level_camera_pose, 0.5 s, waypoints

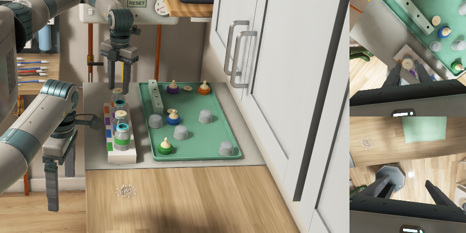R -212 869 1095, 0 100 0, -12 0 -99, 128. L -129 928 1756, 0 100 0, 87 0 -49, 49. Base. Camera 1052, 4 51 86, 100 -8 0
R447717524500600500488500401128 L468732689500600500587500451049 B500500500

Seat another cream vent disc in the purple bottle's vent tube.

L477727698500600500584500446049
